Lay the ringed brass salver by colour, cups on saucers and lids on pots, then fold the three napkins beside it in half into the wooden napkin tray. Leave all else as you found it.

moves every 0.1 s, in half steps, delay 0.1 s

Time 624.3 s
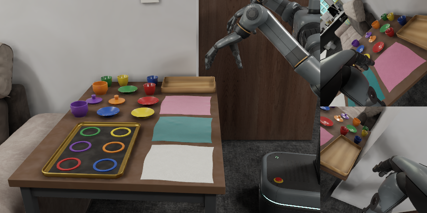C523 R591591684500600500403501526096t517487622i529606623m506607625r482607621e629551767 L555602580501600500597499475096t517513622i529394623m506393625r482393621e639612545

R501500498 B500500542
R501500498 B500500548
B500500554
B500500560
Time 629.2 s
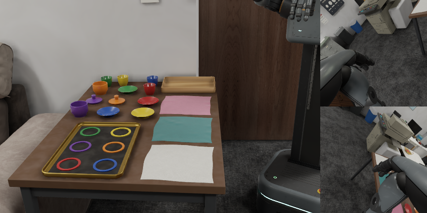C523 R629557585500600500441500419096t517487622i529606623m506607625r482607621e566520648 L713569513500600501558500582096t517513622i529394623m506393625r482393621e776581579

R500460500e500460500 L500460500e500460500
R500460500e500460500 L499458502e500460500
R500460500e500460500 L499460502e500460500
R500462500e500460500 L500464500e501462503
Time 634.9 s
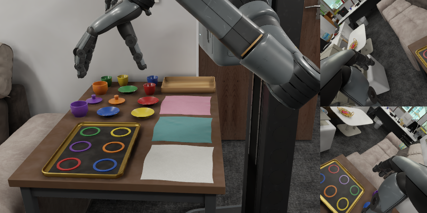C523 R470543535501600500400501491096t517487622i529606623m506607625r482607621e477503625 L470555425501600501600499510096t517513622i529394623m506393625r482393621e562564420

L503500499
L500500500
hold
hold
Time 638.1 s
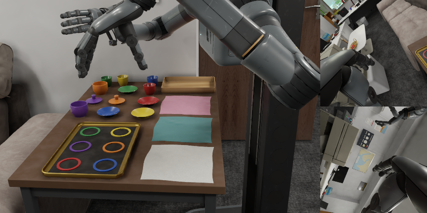C523 R419560533407523470522469407096t517487622i529606623m506607625r482607621e495574645 L470555425500600501600499509096t517513622i529394623m506393625r482393621e562565420

R486680617486560396500e562548506
R507648612493554410500e556542500
R521610602497542422500e547536494
R530576590501530434500e538532491
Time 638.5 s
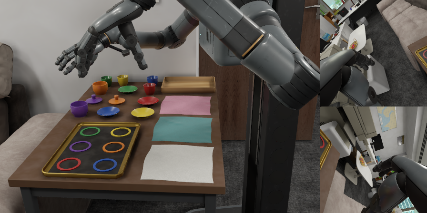C523 R417598558442581499458469415096t517487622i529606623m506607625r482607621e508585647 L470554425500600501600500509096t517513622i529394623m506393625r482393621e562565420

R534548579503518446500e530530488
R537526567502506456500e525526486
R536514557499498463500e522522487
R537506548499496470500e518516487
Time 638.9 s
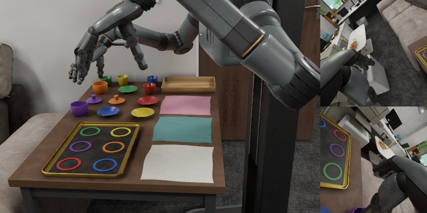C523 R426608575477597504441489420096t517487622i529606623m506607625r482607621e516591645 L471555425500600501600499509096t517513622i529394623m506393625r482393621e562565420

R536502541499492474500e514514490
R534498534497490480500e512512492
R531498527497492484500e511510493
R525498520498492489500e508506495
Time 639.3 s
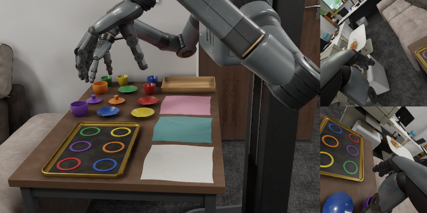C523 R434608583494600501445498417096t517487622i529606623m506607625r482607621e520595643 L471555425500600501600499509096t517513622i529394623m506393625r482393621e562565420

R518498515497494490500e504504495
R510498508e501502496
R503498503501498498500e499502497
Re498500499
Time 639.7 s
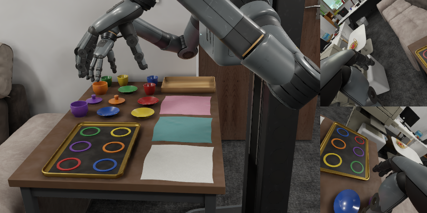C523 R438608586500600500448500415096t517487622i529606623m506607625r482607621e522596642 L471555425500600501600500509096t517513622i529394623m506393625r482393621e562565420

hold
R500500500
hold
Rt500498500i500503499m500501500
Rt500492496i501510495m500506497r500503499
Rt500483491i502517489m500513492r499509495
Rt500480487i502520485m500520486r498516490
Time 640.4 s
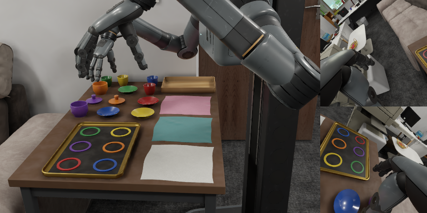C523 R438608586500600500448500414096t517485621i529609622m506608624r482607621e521596642 L471555425500600501600499509096t517513622i529394623m506393625r482393621e562565420

Rt500484489i502516488m500515489r498517487
Rt500490492i501509491m500511491
Rm500506495r499508493
Ri500501498r499506495
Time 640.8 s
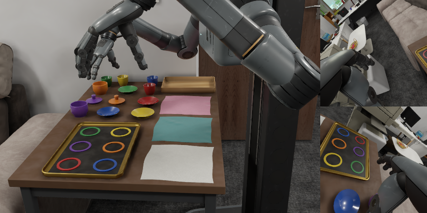C523 R438608586500600500448500414096t517465608i532629608m506627611r480625609e521596642 L471555425500600501600499509096t517513622i529394623m506393625r482393621e562565420

Rt500500499i500499501m500499501r500500501
R500512500t500505504i499493507m500492507r501492507
R500530500t500509508i499488510m500487510r501488510
R500552500t500512509i498487510m500487509r501487509
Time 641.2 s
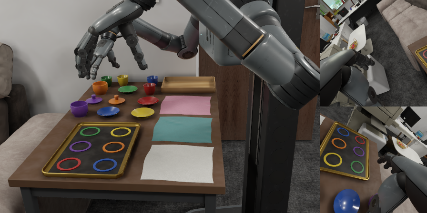C523 R438609586500600500448500414096t517464607i532628608m506628610r480627608e522596642 L471555425500600501600499509096t517513622i529394623m506393625r482393621e562565420

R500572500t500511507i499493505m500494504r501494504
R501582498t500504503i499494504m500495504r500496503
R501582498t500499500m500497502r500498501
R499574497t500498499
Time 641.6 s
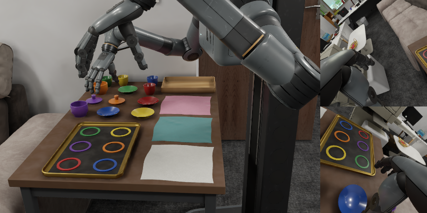C523 R438623586500600500448500414096t517477617i530616618m506617619r481616616e527598640 L471555425500600501600499509096t517513622i529394623m506393625r482393621e562565420

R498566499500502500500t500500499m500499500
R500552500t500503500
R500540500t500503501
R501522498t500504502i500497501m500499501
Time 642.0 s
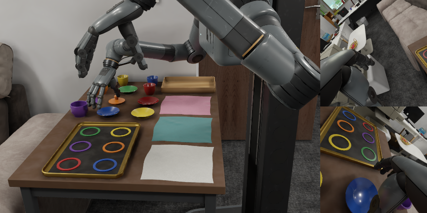C523 R438638585500600500448500415096t517477617i530613620m506614620r481614617e530600638 L470555425500600501600499509096t517513622i529394623m506393625r482393621e562565420

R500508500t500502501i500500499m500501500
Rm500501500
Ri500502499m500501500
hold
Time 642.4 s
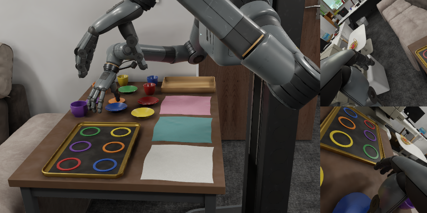C523 R438641585500600500448500415096t517480618i530613619m506615621r481614617e531601638 L471555425500600501600499509096t517513622i529394623m506393625r482393621e562565420

R504500506500504500500
R510500514500508500500m500499500
R516500525500516500500
R523502534498522499500
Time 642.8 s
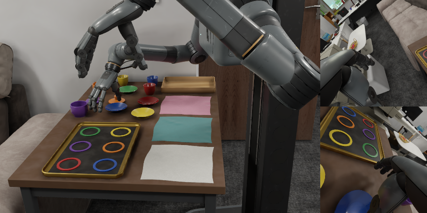C523 R439641587500600500444500417096t517480618i530614619m506615621r481614617e532601638 L470555425500600501600499509096t517513622i529394623m506393625r482393621e562565420

R523502534498522499500
R519502529500520500500e541506494
R514502525502516501500
R510502519500512500500
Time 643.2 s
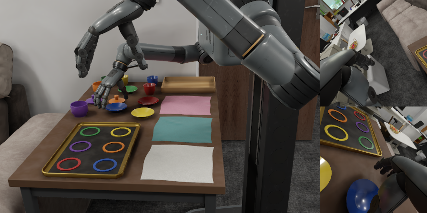C523 R444641594500600499431500427096t517480618i530614619m506614621r481614617e542601638 L471555425500600501600499509096t517513622i529394623m506393625r482393621e562565420

R507502511500508500500
hold
hold
R500500500
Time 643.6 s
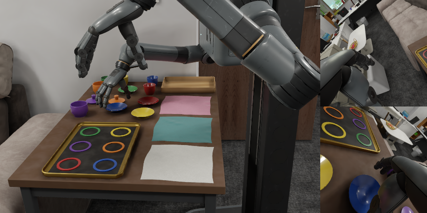C523 R445641596500600500428500431096t517480618i530614619m506614621r481614617e546602638 L471555425500600501600500509096t517513622i529394623m506393625r482393621e562565420

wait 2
R500502500
R500506500
R500510500
R500512500
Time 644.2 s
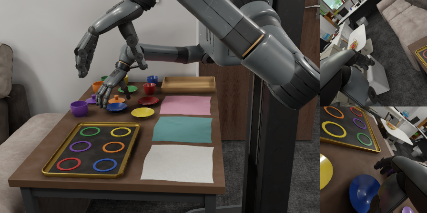C523 R445642596500600500428500431096t517480618i530614619m506614621r481614617e546602638 L471555425500600501600500509096t517513622i529394623m506393625r482393621e562565420

R500512500
R500510500
R500510500
R500510500
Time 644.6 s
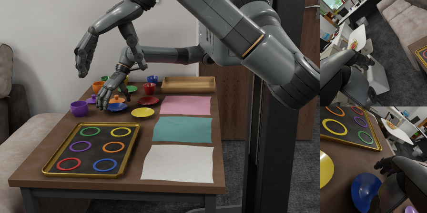C523 R445645596500600500428500431096t517480618i530614619m506614621r481614617e546602637 L471555425500600501600499509096t517513622i529394623m506393625r482393621e562565420

R501508498
R501506498
R500504500
hold
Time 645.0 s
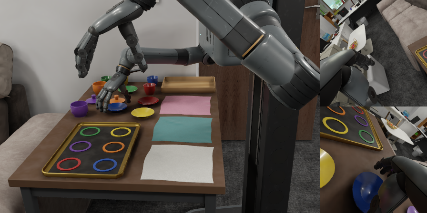C523 R445646596500600500428500431096t517480618i530614619m506614621r481614617e546602637 L471555425500600501600499509096t517513622i529394623m506393625r482393621e562565420

hold
Rm500499500
Rt500505503i499495503m500494503r501495503
Rt500511505i499490505m500488504r501489504
Rt500511505i499489505m500489503r501489504
Rt500510503i499489503m500490501r501490502
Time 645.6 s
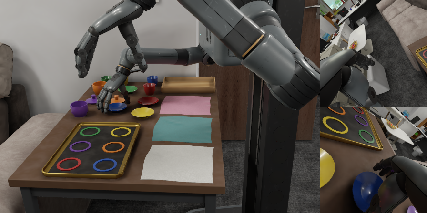C523 R445646596500600500428500431096t517486621i529607622m506606624r482607620e546602637 L471555425500600501600499509096t517513622i529394623m506393625r482393621e562565420

Rt500507502i499492502m500489501r501490501
Rt500506501i499491501m500487501r501488500
Rt500497499i499488500m500497500r501488500
Rt500493498i500498500m500501500r500497500
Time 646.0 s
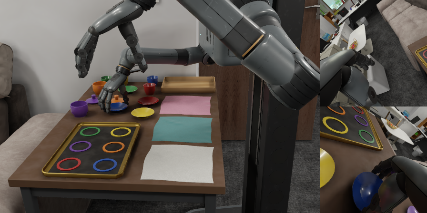C523 R445646596500600500428500431088t517492623i528596625m506596625r483593621e546602637 L471555425500600501600499509096t517513622i529394623m506393625r482393621e562565420

Rt500501500i500502500m500501499
Rt500510503i500502501m500498500
Rt500518505i499489501m500490500r500497500
Ri499488500r501494500
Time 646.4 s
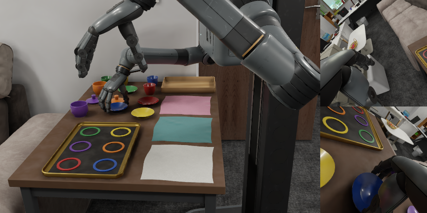C523 R445646596500600500428500431088t517491623i528596625m506596624r483592621e546602637 L471555425500600501600500509096t517513622i529394623m506393625r482393621e562565420

hold
Ri499492500
Rt500515503m500497500
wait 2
R500480500
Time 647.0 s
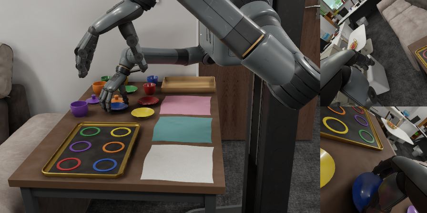C523 R445646596500600500428500431083t517492623i528592625m506591625r484586621e546602637 L471555425500600501600500509096t517513622i529394623m506393625r482393621e562565420

R499460497
R499446485500500500500t501512502i500492500m500495499r500498500
R501442470t500506501i500495500m500495500r500499500
R500460442t500504500i500496500m500495500
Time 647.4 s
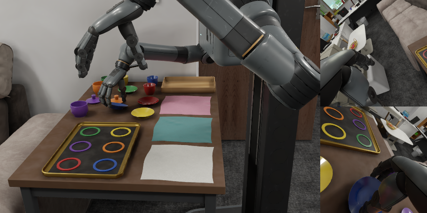C523 R445639595500600500428500431065t517505626i527585625m506588625r484586621e545602638 L471555425500600501600499509096t517513622i529394623m506393625r482393621e562565420

R501486436500498500500t500490498i500502500m500500501
R501498464t500495497m500501500
R501500492t500499498
hold
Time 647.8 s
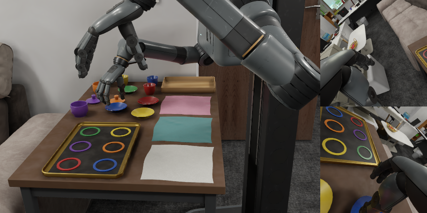C523 R445634584500600500428500430066t517502625i527584625m506585625r484585621e541603636 L470555425500600501600499509096t517513622i529394623m506393625r482393621e562565420

Rt500498500i500499500
Rt500502500i500496500m500498500
R499500502t500503500m500499500r500501500
R500502511t500496499i501507500m500508500r499509500
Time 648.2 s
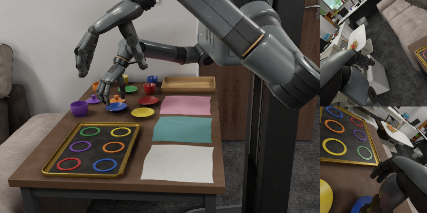C523 R445634584500600500429500430064t517504624i527584625m506585625r484585621e541603636 L471554425500600501600500509096t517513622i529394623m506393625r482393621e562565420

R500506522499502502500t500482497i502522498m500521499r498518498
R499508532497504501500t500477495i503528495m500527497r498523497
R498508540497504501500t500481495i502521495
R497510542499504504500r499511498
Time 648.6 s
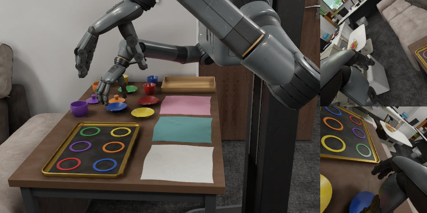C523 R445635589499600499427499431094t517491622i529601624m506602624r482602620e543602637 L471555425500600501600499509096t517513622i529394623m506393625r482393621e562565420

R497512537499504504500
R500516523
R499520513500502500500
R500520504
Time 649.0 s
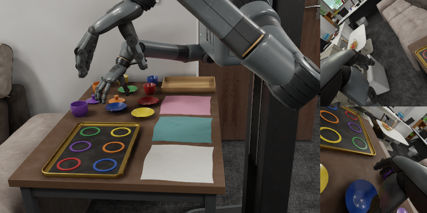C523 R444638596497600498426497433096t517482619i530611620m506612622r481612618e546601639 L471555425500600501600500509096t517513622i529394623m506393625r482393621e562565420

R500516500
hold
hold
hold
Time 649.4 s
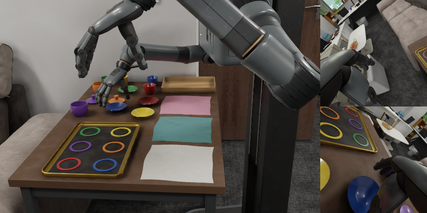C523 R444641597498600498425497433096t517481619i530611620m506612622r481612618e547601638 L471555425500600501600499509096t517513622i529394623m506393625r482393621e562565420

R500504500
R500512500
R500518500
R498520499
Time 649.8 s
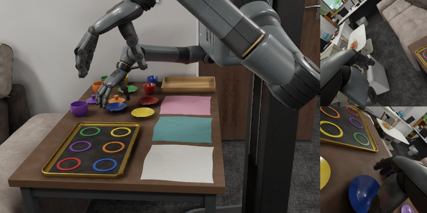C523 R444643597498600498425497433096t517481619i530611620m506612622r481612618e547602638 L471555425500600501600499509096t517513622i529394623m506393625r482393621e562565420

R498520499
R500518500
R501514498
R501510498
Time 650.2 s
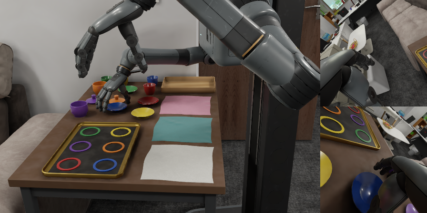C523 R444647596498600498425497433096t517481619i530611620m506612622r481612618e547602637 L471555425500600501600499509096t517513622i529394623m506393625r482393621e562565420

R500506500
hold
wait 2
Rt500505503i500496503m500495503r501494503
Rt500510505i499491505m500489503r501489503
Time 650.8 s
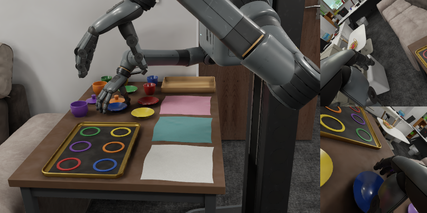C523 R444648596498600498425497433096t517481619i530611620m506612622r481612618e547602637 L471555425500600501600499509096t517513622i529394623m506393625r482393621e562565420

Rt500512504i499488504m500488502r501488502
Rt500512503i499487503m500489501r501489501
Rt500506501i499491501m500488500r501488500
Rt500493498m500488500r501488500
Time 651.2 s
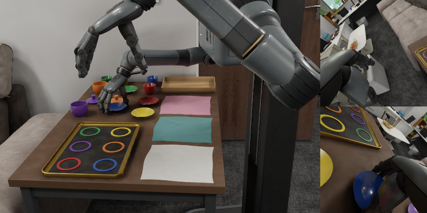C523 R444648596498600498425497433091t517493623i528600625m506600624r483600621e547602637 L471555425500600501600499509096t517513622i529394623m506393625r482393621e562565420

Ri500501500m500488500r501489500
Rt500506502i499493500m500497500r500495500
Rt500518504i499490500r500498500
Rt500525505i499487500m500501500
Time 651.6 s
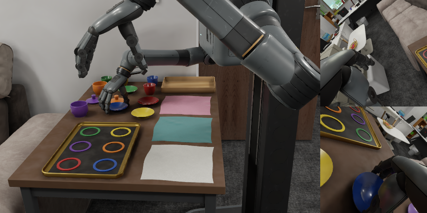C523 R444648596498600498425497433090t517487622i528596625m506589625r484587621e547602637 L471555425500600501600499509096t517513622i529394623m506393625r482393621e562565420

Rt501519504i499491501m500499500
Rt501519503i499488501m500495500r500497500
Rt502516503i499487501
Rt502517503i499486501m500496500r500498500
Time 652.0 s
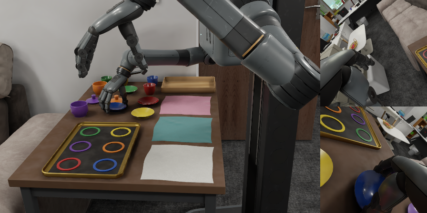C523 R444648596498600498425497433082t516494624i528595624m506590625r484586621e547602637 L471555425500600501600500509096t517513622i529394623m506393625r482393621e562565420

Rt502516503
R500494500
R500482500
R501464496
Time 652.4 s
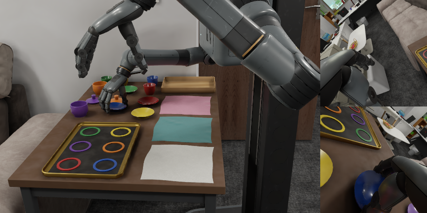C523 R444647596498600498425497433080t517494624i528593624m506589625r484585621e547602637 L471555425500600501600500509096t517513622i529394623m506393625r482393621e562565420

R502444490
R501446470t500510500i500494499m500496499r500501500
R502464445500502500500t499506499i500496499m500495499e487514478
R503486429t499484497i500505500m500499500
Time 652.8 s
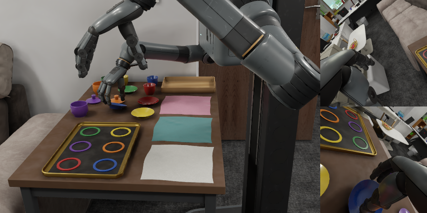C523 R444637593497600498425497433057t518510627i527581625m506586624r484585621e546602638 L471555425500600501600499509096t517513622i529394623m506393625r482393621e562565420

R502494449t499487497m500502501
Rt500494498
Rt500505498
R499500502t500501500i500500499
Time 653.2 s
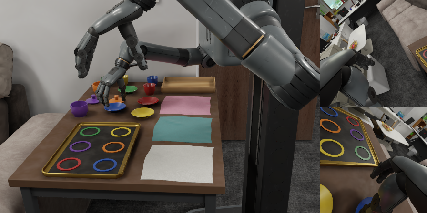C523 R445635583497600498425497434068t517501624i527585625m506585625r484585621e544604633 L471555425500600501600499509096t517513622i529394623m506393625r482393621e562565420

R500500500t500504501i500495500m500498500
R500500500t500498500i501505500m500506500r499506500
R499500508t500493500i501512500m500511500r499511500
R499502519500502500500t500486499i502518500m500517500r499515500
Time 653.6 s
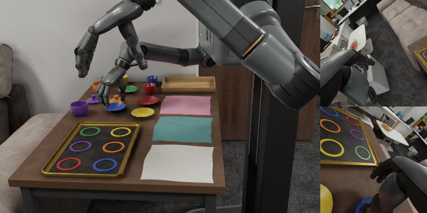C523 R445635583497600498425497434063t517505624i527584625m506585625r484586621e544604633 L471555425500600501600499509096t517513622i529394623m506393625r482393621e562565420

R498504527t500483497i502518498m500518499r499514500
R496504533500504500500t500484494i502516495m500517496r499516497
R495504535r499512497
R495504535500502500500i501506497r499508497
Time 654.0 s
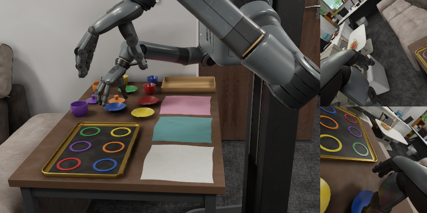C523 R444636589497600498424497436096t517487622i529606623m506607624r482605621e545603635 L471555425500600501600500509096t517513622i529394623m506393625r482393621e562565420

R496506533500504500500i500504497
R498508529m500501500
R499514519
R499518508t500499499
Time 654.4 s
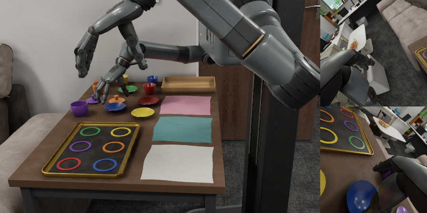C523 R443637596497600498422497437096t517483620i529608623m506612621r481612618e546602637 L471555425500600501600499509096t517513622i529394623m506393625r482393621e562565420

R499518502
R500514500
hold
R500502500
